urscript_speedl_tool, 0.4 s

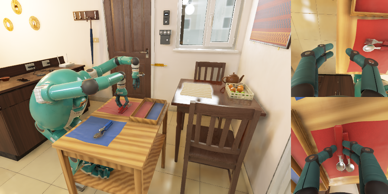R -184 536 1101, -1 100 -1, -91 -1 41, 13, tips 0 -15 145, 12 15 146, -12 15 146. L -91 481 1364, 0 100 0, -31 0 -95, 31, tips 0 25 145, 12 -23 147, -12 -24 147. Base. Camera 1356, 0 39 92, 100 1 0

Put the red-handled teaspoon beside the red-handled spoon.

speedl(in_tool([-0.063, 0.027, 0.067, 0.01, 0.00, -0.24]), a=5) # right
rq_move(254) # right
set_thumb([0.000, 0.000, 0.000]) # right
set_index([0.000, 0.000, 0.000]) # right
set_middle([0.000, 0.000, 0.000]) # right
speedl(in_tool([0.000, 0.000, 0.000, 0.00, 0.00, 0.00]), a=5) # left
rq_move(193) # left
set_thumb([0.000, 0.000, 0.000]) # left
set_index([0.000, 0.000, 0.000]) # left
set_middle([0.000, 0.000, 0.000]) # left
set_base([0.000, 0.000, 0.000])
